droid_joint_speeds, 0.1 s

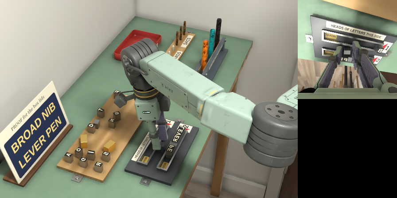R joints -54 104 88 113 70 94 -44, 632 -19 850, -17 5 -99, -27 -96 0, 24. Torso joints 602. Base. Camera 753 870 1685, -9 -78 -62, -99 10 1

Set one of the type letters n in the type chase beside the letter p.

[0.00, -0.02, 0.03, 0.01, 0.03, -0.02, -0.01, 0.80, 0.000, 0.000, 0.000, 0.00]
